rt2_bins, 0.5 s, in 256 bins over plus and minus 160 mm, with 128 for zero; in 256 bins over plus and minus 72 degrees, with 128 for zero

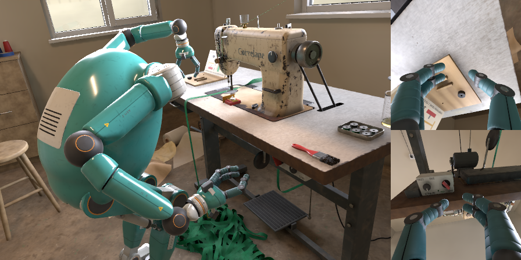R 94 -487 669, 97 -19 14, 19 98 0, 26, tips 0 -22 145, 12 21 147, -12 21 147. L 528 105 824, 16 2 -99, -58 81 -7, 44, tips 0 33 145, 12 -28 146, -12 -28 146. Base. Camera -509 -930 1150, 65 65 -40, 67 -73 -11

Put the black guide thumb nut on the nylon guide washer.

0 128 128 128 128 128 128 202 128 128 128 128 128 128 128 128 128 182 187 126 132 133 127 166 128 127 128 128 127 128 128 126 128 128 128 128
